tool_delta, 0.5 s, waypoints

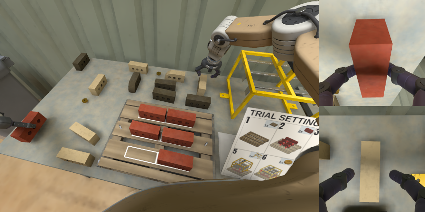R 260 500 589, 10 93 36, 96 0 -26, 53, tips 0 -35 146, 0 34 147. L -582 530 287, 3 93 38, -100 0 8, 33, tips 0 25 145, 0 -25 146. Base. Camera 611, 0 80 60, 100 0 0

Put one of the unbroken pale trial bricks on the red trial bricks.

R500501500500500500499t500499500i500500500 L503334443524500558485t500469486i500543477 B500500500
